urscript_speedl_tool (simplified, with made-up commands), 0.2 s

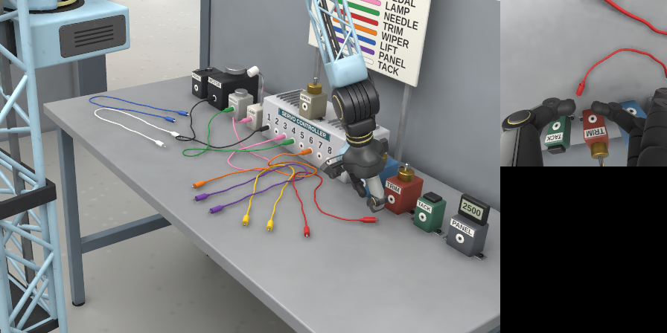R 314 804 1439, 23 96 17, -34 -8 94, 24, tips 0 -25 158, 30 123 159, 0 22 160, -30 125 157. Camera 866, 2 45 89, 100 -4 0

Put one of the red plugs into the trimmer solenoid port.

speedl(in_tool([-0.001, 0.002, 0.006, 0.00, 0.00, 0.00]), a=5)
rq_move(216)
set_thumb([0.000, 0.000, 0.000])
set_index([0.000, 0.000, 0.000])
set_middle([0.000, 0.000, 0.000])
set_ring([0.000, 0.000, 0.000])
